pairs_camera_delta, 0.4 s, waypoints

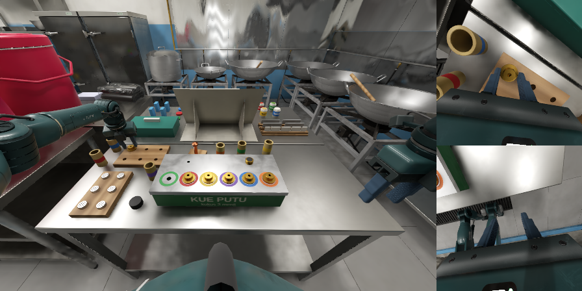R 344 107 307, 0 79 61, 100 1 -1, 50. L -417 -2 687, -7 63 77, 94 -21 26, 36. Base. Head 1 38. Camera 468, 0 -79 -62

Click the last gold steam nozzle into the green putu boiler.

R: position x=+0 y=+1 z=-1 rotation rx=+0.3 ry=+0.0 rz=+0.0 | L: position x=+0 y=+4 z=+3 | base forward=+0 left=+0 turn_left=+0.0
